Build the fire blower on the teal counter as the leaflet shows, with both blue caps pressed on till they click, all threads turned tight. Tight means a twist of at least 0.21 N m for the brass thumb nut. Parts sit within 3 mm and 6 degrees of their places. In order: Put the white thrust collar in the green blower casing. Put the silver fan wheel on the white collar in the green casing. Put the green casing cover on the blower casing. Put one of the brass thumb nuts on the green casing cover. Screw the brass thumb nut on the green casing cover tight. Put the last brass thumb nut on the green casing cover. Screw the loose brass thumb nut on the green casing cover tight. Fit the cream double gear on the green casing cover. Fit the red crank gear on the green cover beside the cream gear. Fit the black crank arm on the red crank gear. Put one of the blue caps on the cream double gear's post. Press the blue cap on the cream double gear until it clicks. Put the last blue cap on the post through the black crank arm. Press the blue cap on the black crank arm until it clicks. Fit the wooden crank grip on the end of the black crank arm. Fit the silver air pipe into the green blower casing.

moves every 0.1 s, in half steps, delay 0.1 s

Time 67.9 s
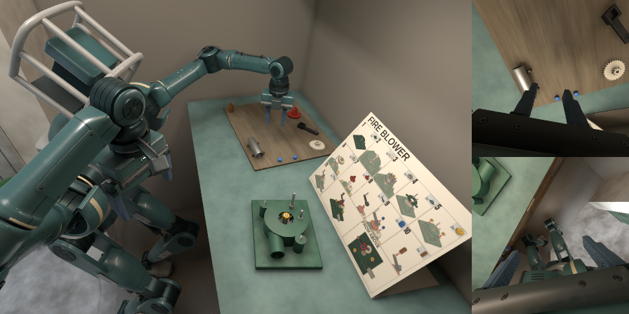C542 R455613343500600500447500415110e412590289 L538657468500600500597499475045e478614512

hold
hold
L502504521500486500500
L502508548500468500500
L504514579500452500500
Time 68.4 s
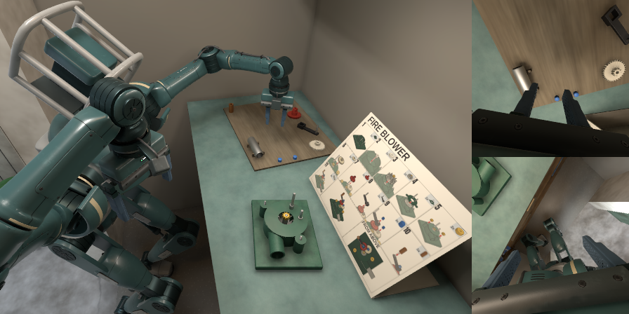C542 R455613343500600500448500415110e412590289 L538658469501600500598499479045e477614513

L506516596500440500500
L507518611500428500500
L507520620500422500500e465512533
L507522624500420500500
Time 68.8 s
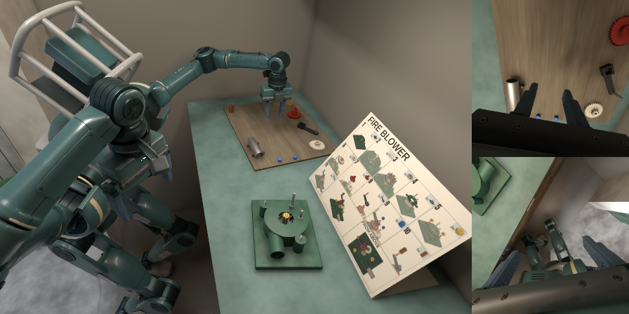C542 R455613343500600500448500415110e412590289 L539661488501600500598499521045e471618520

L508520626500420500500
L508520626500420500500
L507520624500420500500
L507522624500420500500e499506503
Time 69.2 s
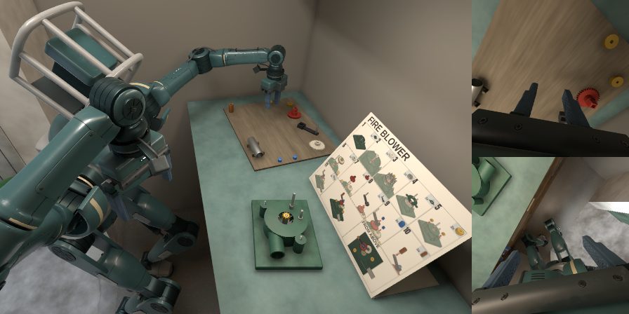C542 R455613343500600500448500415110e412590289 L540665515501600500569500572045e466621525

L507522620500424500500e512500494
L508522608500430500500
L507524588500442500500
L506530555502464499500
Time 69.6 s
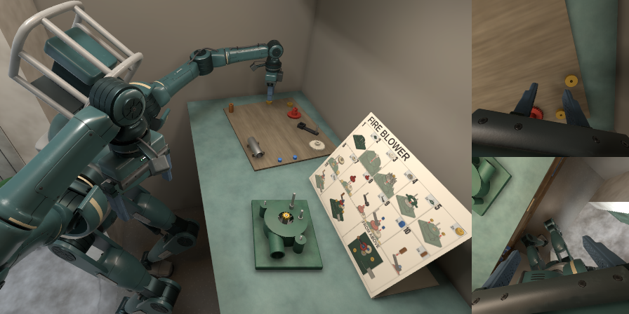C542 R455613343500600500448500415110e412590289 L541670541500600499520501598045e468622524

L506534524503484501500
L505522504
L502508499
hold
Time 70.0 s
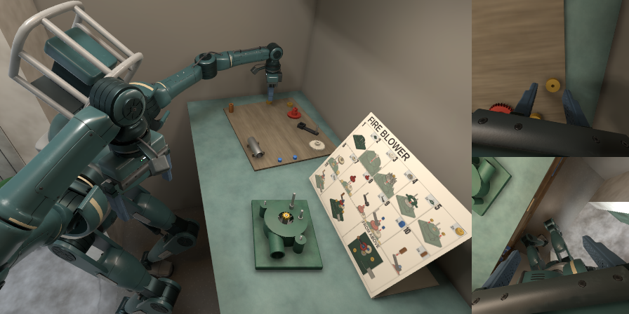C542 R455613343500600500448500415110e412590289 L541676548500600500502500600045e471625521

L500500500
L500504500
L500518504
L498532510497500499500
